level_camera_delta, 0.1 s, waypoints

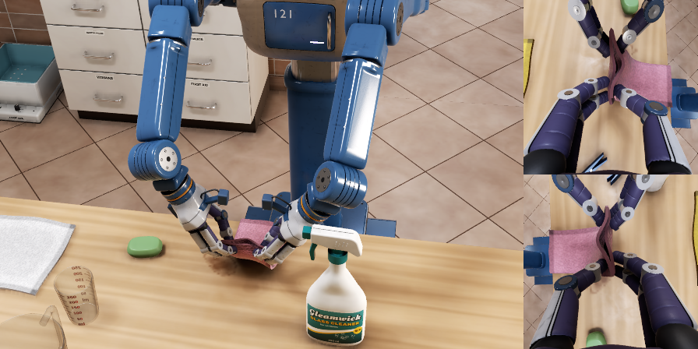R -115 1016 968, 47 88 -5, -19 5 -98, 3, tips 0 -12 147, 12 9 148, -12 8 148. L -40 1018 954, -57 81 15, 19 -5 98, 2, tips 0 12 146, 12 -9 148, -12 -6 147. Camera 1113, -3 66 75, 100 5 0

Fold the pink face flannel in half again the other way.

R488500457476500506497t500509496i500492497m500492497 L488500456476500504498t500490496i500510496m500507497
